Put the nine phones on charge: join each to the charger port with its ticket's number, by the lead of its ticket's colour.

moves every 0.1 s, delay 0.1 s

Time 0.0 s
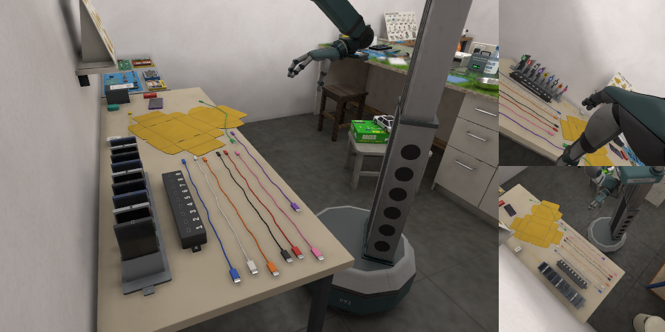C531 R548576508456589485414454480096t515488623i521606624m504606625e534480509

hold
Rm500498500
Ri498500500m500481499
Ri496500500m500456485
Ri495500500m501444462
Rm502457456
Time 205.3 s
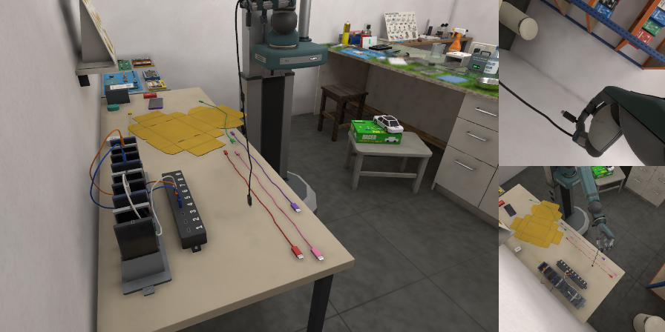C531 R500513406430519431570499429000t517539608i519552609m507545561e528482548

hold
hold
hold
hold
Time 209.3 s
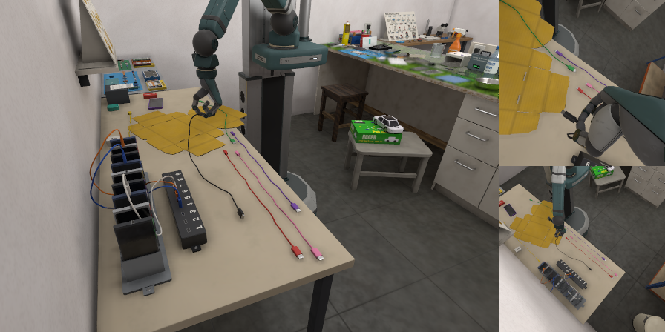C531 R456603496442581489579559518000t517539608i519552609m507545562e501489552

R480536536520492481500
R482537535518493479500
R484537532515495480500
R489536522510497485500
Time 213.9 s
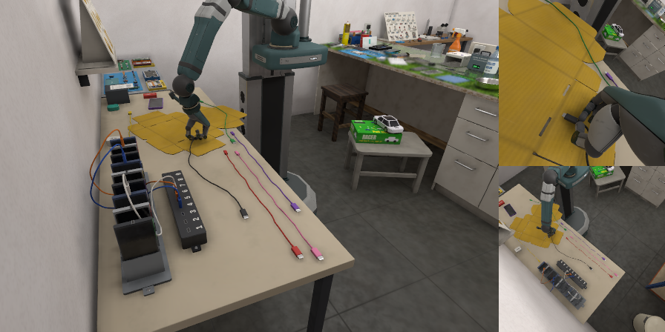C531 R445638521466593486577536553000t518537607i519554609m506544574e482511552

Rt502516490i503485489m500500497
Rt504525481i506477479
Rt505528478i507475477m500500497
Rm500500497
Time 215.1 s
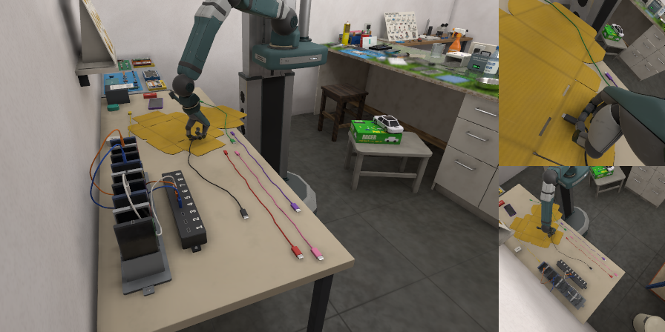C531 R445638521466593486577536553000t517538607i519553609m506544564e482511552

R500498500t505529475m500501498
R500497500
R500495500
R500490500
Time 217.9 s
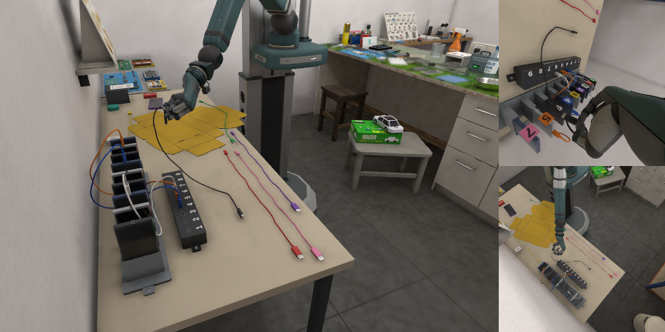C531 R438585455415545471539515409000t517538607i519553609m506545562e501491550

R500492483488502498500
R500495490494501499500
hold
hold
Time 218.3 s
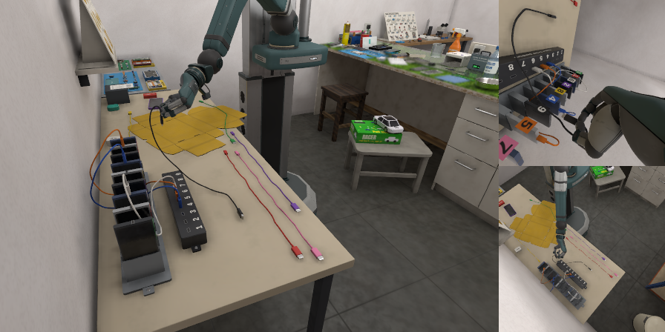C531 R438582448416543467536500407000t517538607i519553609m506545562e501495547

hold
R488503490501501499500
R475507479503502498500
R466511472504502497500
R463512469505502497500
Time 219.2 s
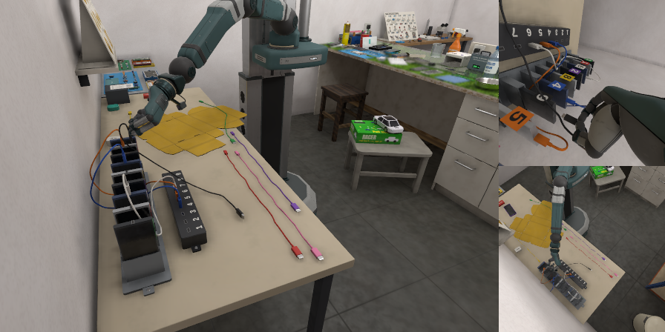C531 R418589432417549475532506405000t517538607i519553609m506545562e493521540

R494505495
R499502498500500500500
hold
hold
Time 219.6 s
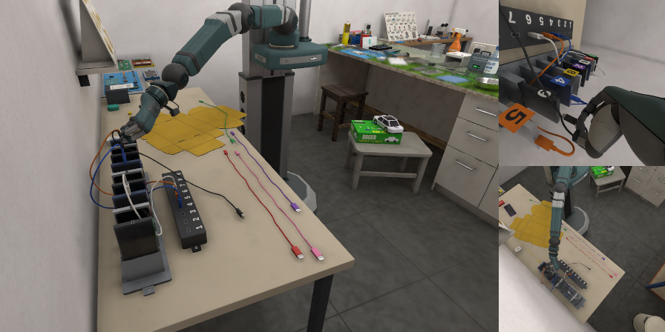C531 R415592429416549475531506405000t517538607i519553609m506545562e492530539

R500502500
R499503500
R499504500
R500505500
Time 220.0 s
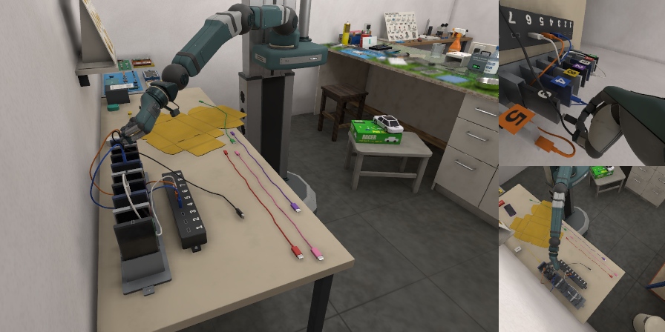C531 R415592429416549475531506405000t517538607i519553609m506545562e491531539

R500505500
R500504500
R500503500
R501504500
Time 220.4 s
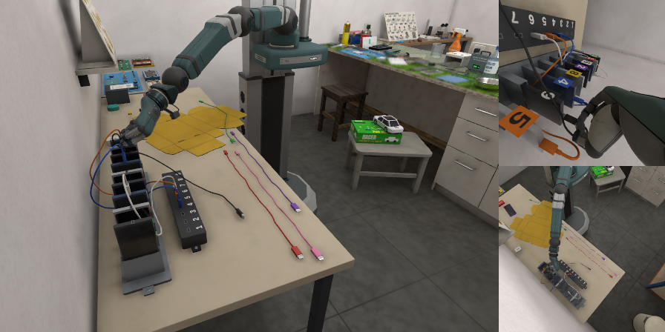C531 R415594429416549475531506405000t517538607i519553609m506545562e491533539

hold
hold
R500503501
hold
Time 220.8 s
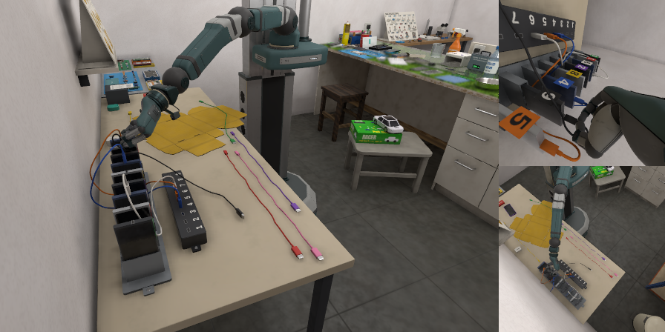C531 R415594429416549475532506405000t517538607i519553609m506545562e491533539

hold
R500506500
R500509501
R500511502
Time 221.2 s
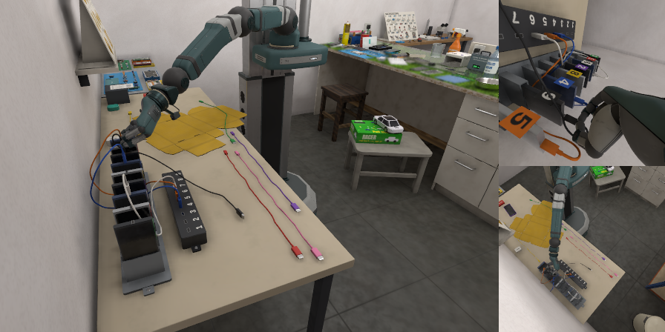C531 R415594429416549475531506405000t517538607i519553609m506545562e491533539

R500514502
R500515502
R501516502
R500516502
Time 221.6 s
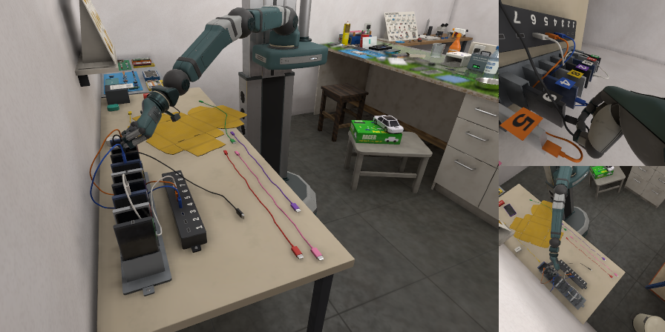C531 R415595429416548475531505405000t516540606i519553609m506545562e491534539

hold
hold
R500507501501500500500
R500501500500500500500t506528477
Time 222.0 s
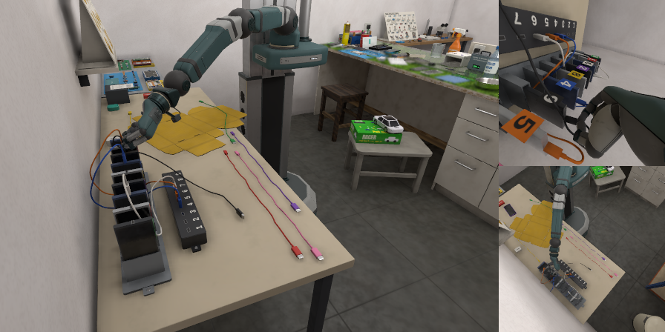C531 R415596429416548475531505405000t516540606i519553609m506545562e491535539

R500500500t505521485i506479481m500500502
Rt502506495i501495493m500499507
Rt501494500i499507498m500497508
Rt501491501i499510498m500499509
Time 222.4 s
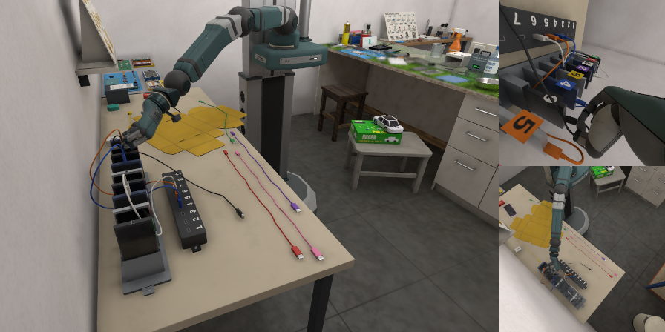C531 R415596429416548474531504405000t517539606i519553609m506544565e492533539

Rt501490503i499510500
Rt500495501i499505501
Rt500499499i500501500m500501502
Rt500501499i500499500
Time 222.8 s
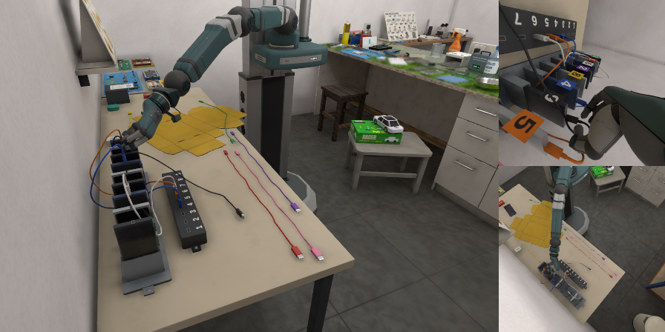C531 R415596429416548475531505405008t518531607i518564608m506543573e491533539

R502499501m500500501
R507498503i500499500
R516494510500499500500
R527490518500499498500
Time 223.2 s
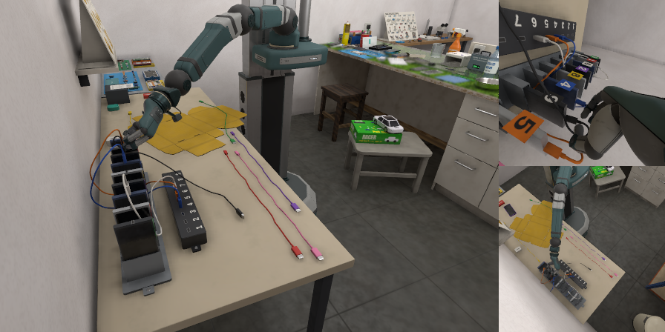C531 R417595430416548474532504405007t518531607i518563608m506543574e493526539

R540491521498501491500
R548496520496504484500
R550505515495507477500
R549511509495509473500
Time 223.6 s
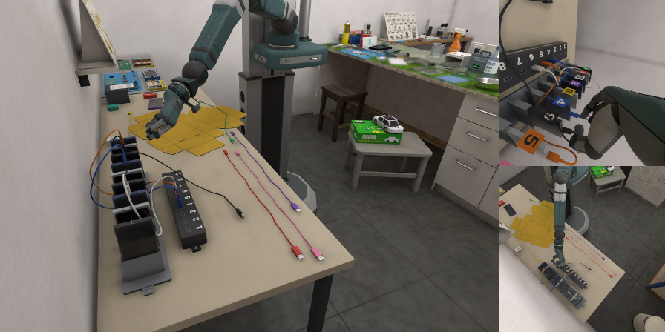C531 R432593438422557474531498405006t518532607i518563608m506543574e497509541

R548514506495511472500
R546514505495512472500
R543515503496513473500
R538515501497513474500
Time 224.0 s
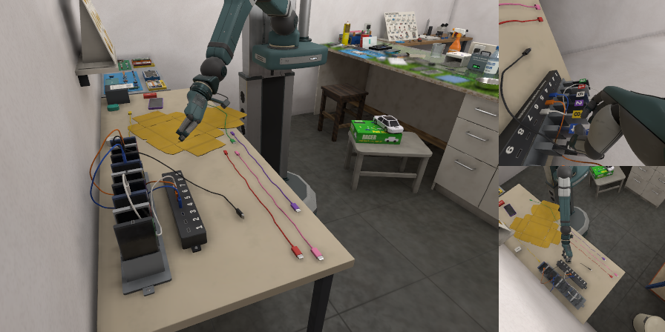C531 R456600442450584479508480402006t518532607i518563608m506543574e505501542

R533515499497515474500
R528515498498516474500
R524516496498517475500
R520515494499518476500
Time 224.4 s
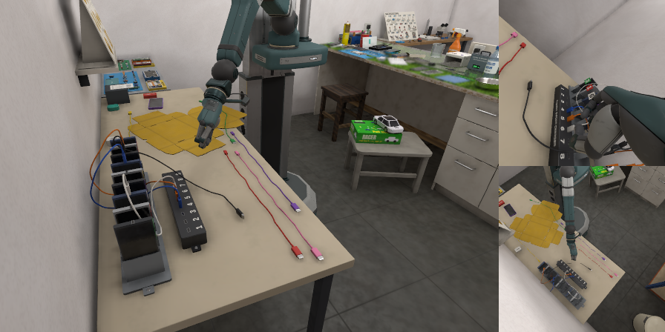C531 R471607442481597484478480405006t518532607i518563608m506543574e508503539

R515515493499519477500
R513515493499520478500
R511515493499519479500
R510514493500518481500
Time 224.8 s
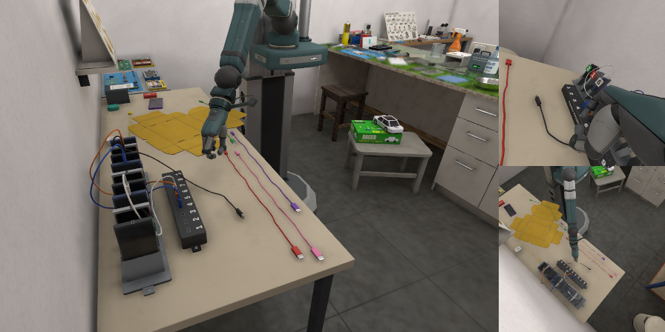C531 R478613440507599484450490414006t518532607i518563608m506543574e508507537

R508512495500515485500
R506508496500511490500
R503504498500506495500
R500501500500502498500
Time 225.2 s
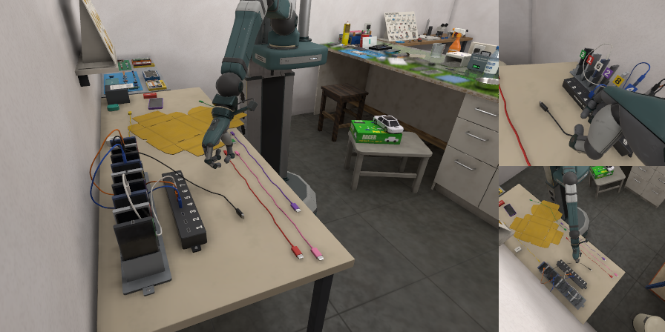C531 R482618437526595481430505428006t518532607i518563608m506543574e509512535

hold
hold
B501500500
B510500500
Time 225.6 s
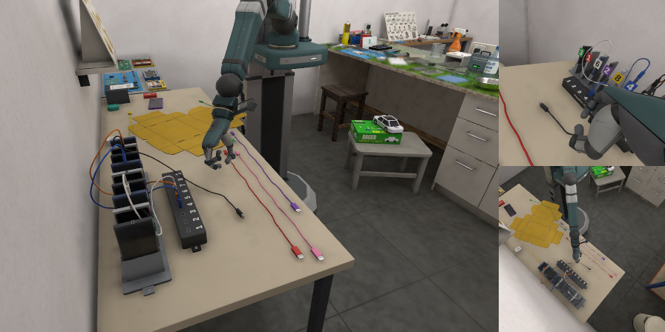C531 R482618437527594481430505429006t518532607i518563608m506543574e509513535

B525500500
B539500500
R502502497 B543500500
B538500500
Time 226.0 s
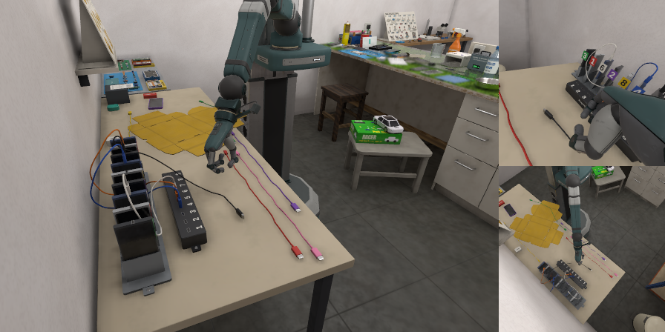C531 R486618429527594481430505429006t518532607i518563608m506543574e513512526

B524500500
hold
hold
hold
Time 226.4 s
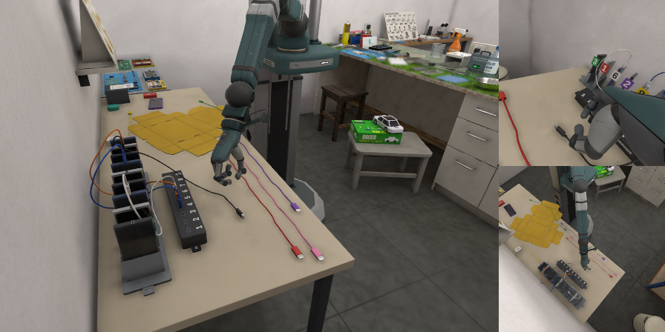C531 R490618418527594481430505429006t518532607i518563608m506543574e517512516

hold
hold
hold
hold
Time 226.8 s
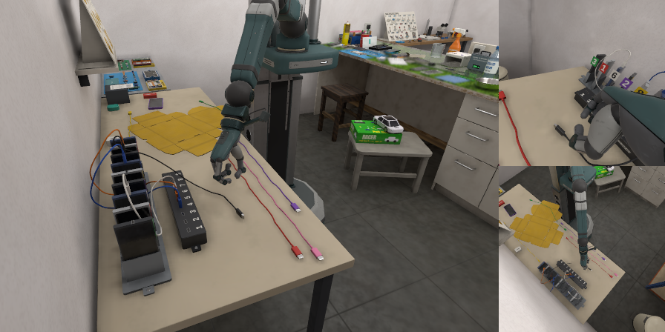C531 R490618418527594481430505429006t518532607i518563608m506543574e517512516

hold
R503511495
R505523490500499500500
R507534486500498500500
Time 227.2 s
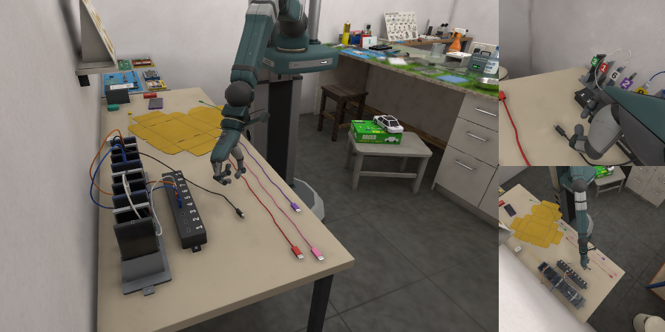C531 R491621417527594481430505429006t518532607i518563608m506543574e517517514

R508537484500498500500
R507534487
R505528491499499500500
R501520495
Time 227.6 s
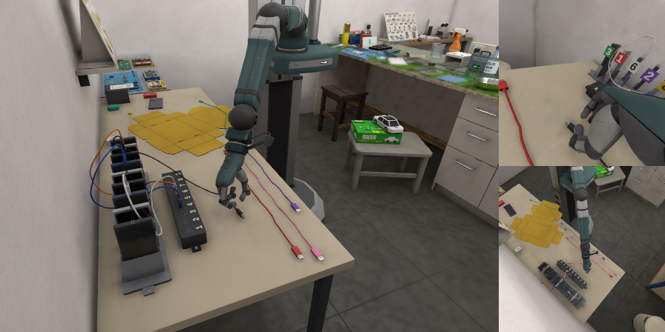C531 R494636411528594482432506427006t518532607i518563608m506543574e518534511

R497513496
R493507496
R491503495500501500500
R490499494
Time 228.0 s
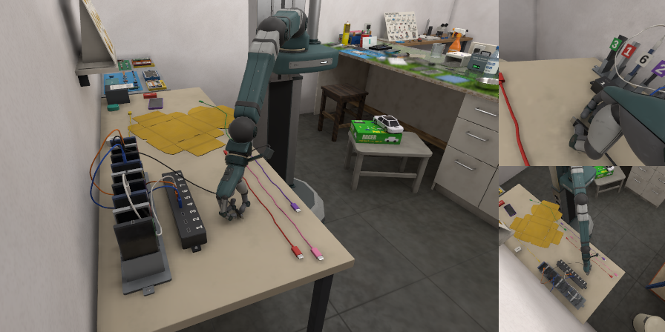C531 R492641409527594482432505427006t518532607i518563608m506543574e517541511

R491498496500501500500
R493492505500501500500
R496486514500501500500
R498484518500501500500
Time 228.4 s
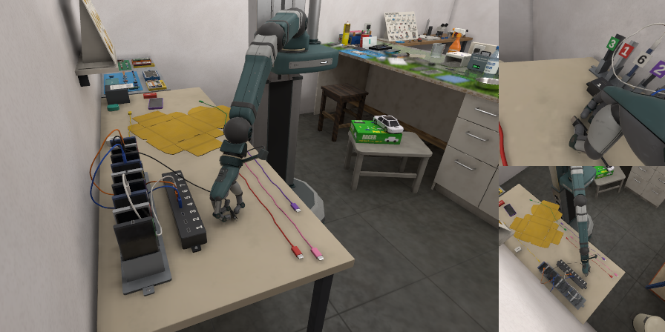C531 R489638410527595481431505428006t518532607i518563608m506543574e516537512

R499489518500501500500
R499495511500501500500
R500498504
hold
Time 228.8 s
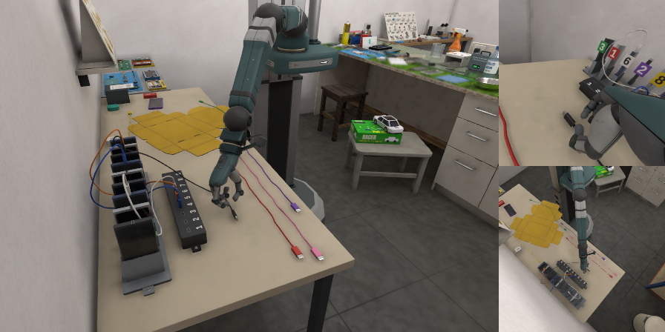C531 R488635415526594480430505429006t518532607i518563608m506543574e515529513

R500500500
R500501500t500499500i500501500
R500508499498503498500
R500514498496506497500
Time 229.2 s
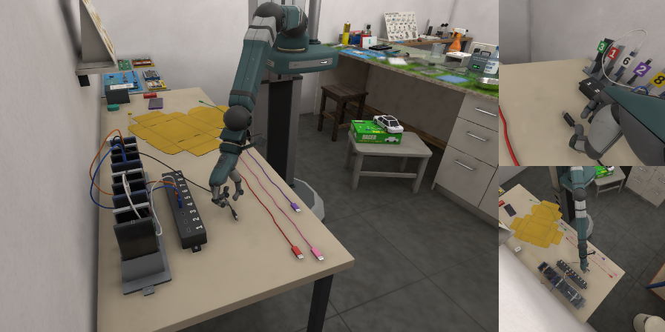C531 R488635415527594480429505429007t518531607i518563608m506543574e515530513

R500515499497504498500
R500511500
R500508500
R500506500
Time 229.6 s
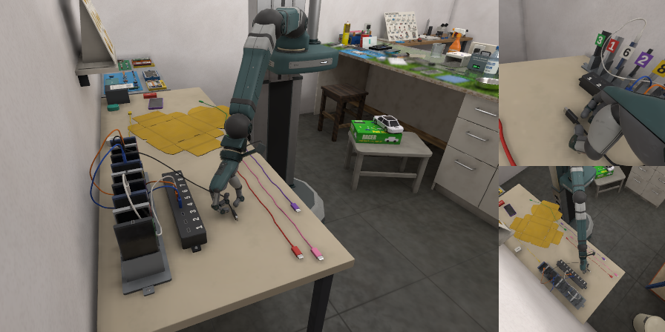C531 R488641415528593476426505433008t518531607i518563608m506543574e515534512

hold
hold
hold
Rt500505500i500495500
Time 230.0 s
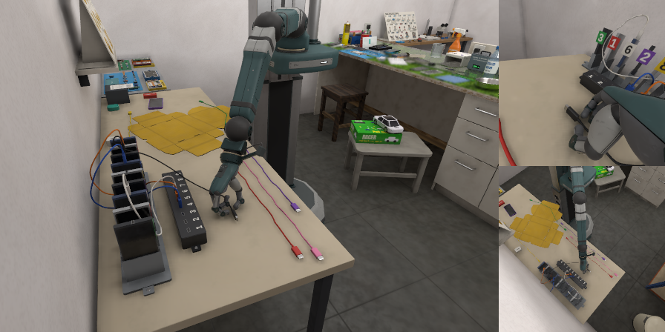C531 R488642415528593476426505433008t518531607i518563608m506543574e515535512

hold
hold
Ri501495500
Ri501495500
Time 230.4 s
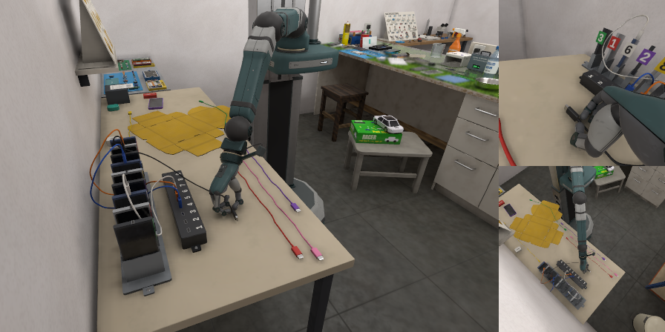C531 R488642415528593476426505433000t518536607i518558608m506543574e515535512

Rt500498500i501495500
Rt500496500i500495500
Ri500495500
Ri500495499
